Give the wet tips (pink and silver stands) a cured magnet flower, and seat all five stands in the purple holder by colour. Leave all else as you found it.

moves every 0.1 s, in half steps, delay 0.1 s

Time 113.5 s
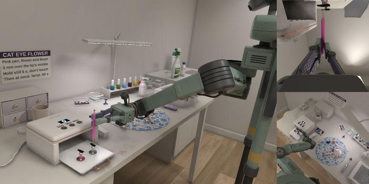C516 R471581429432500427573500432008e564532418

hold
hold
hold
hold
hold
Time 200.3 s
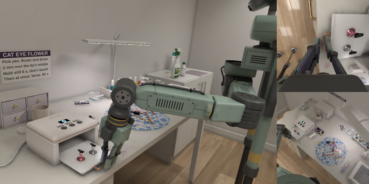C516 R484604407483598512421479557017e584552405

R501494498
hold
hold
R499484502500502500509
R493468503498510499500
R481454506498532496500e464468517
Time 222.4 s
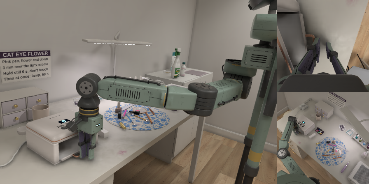C516 R466608419500600500582500442017e556552422

R502496497500500500540
R507490493500500500540
R515480488500500500540
R522470486500500500540
R527456482500500500540
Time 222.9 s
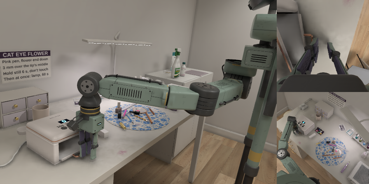C516 R467606418500600500582500442029e557551420

R528446480500500500540
R525438481500500500540e523466487
R523434484500500500540e518462491
R522434486500500500540e514464493
R519432486501500498540e511466498
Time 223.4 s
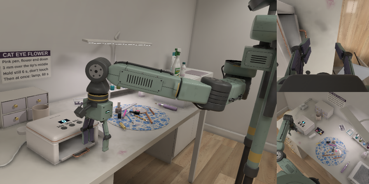C516 R474592414500600500582500442073e563544416

R519434486501500498538e510468500
R518436488e509468501
R515444488e511468502
R513456492e506476502
R509470494
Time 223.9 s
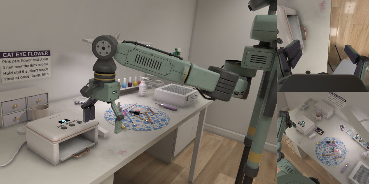C516 R479575410500600500582500442117e566535416

R505482496500500500500
R502492497
hold
hold
hold
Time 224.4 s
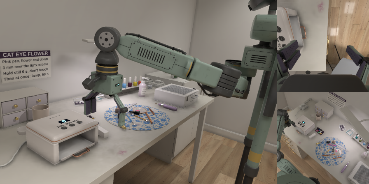C516 R480571409500600500582500442120e567533416

hold
hold
hold
hold
hold
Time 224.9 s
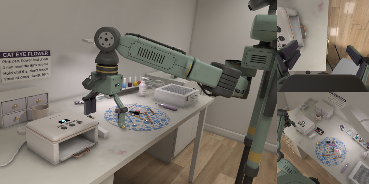C516 R480571409500600500582500442120e567533416

hold
hold
hold
hold
hold
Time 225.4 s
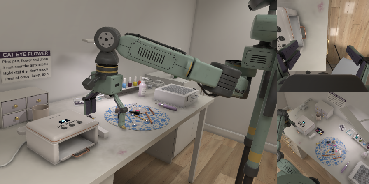C516 R480571409500600500582500442120e567533416

done
